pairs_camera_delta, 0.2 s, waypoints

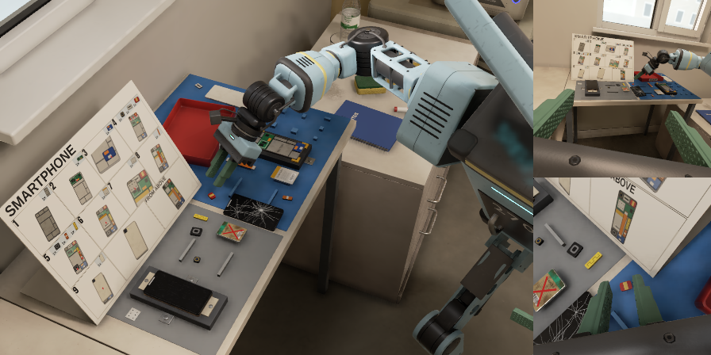R -116 -1 1448, -53 79 31, -54 -59 60, 26. L 346 241 929, -77 -40 50, 64 -48 60, 110. Base. Camera 1081, -1 -71 -71

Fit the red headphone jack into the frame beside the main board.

R: position x=-11 y=+14 z=+3 rotation rx=-1.1 ry=-3.4 rz=-1.7 | L: position x=+0 y=+0 z=+0 | base forward=+0 left=+0 turn_left=+0.0
